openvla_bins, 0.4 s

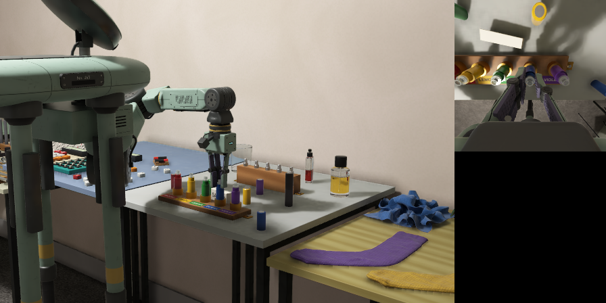R -21 89 1736, 0 98 20, 75 13 -65, 17. Base. Camera 512, 0 -98 -19

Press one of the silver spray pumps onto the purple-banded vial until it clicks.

128 128 128 128 128 128 63 128 128 128
